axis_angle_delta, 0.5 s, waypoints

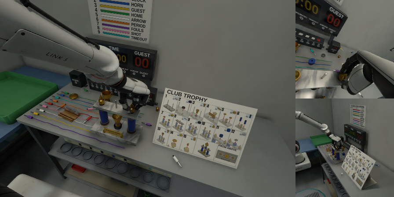R 535 -77 203, 0 0 -100, 87 -50 0, 21, tips 14 46 175, 35 88 177, 8 89 177, -15 61 80, -31 59 72. Base. Camera 92 -240 634, 77 16 -62, 26 -96 8

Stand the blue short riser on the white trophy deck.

position: 0.1 0.2 5.3; rotation: -0.04 -0.10 -0.99 1.1; gripper: 3.9; thumb: 0.6 -0.9 0.1; index: -0.1 0.9 0.1; middle: 0.1 0.7 0.1; ring: 0.0 -0.3 1.1; little: 0.1 -0.4 1.1
base: 0.0 0.0 0.0
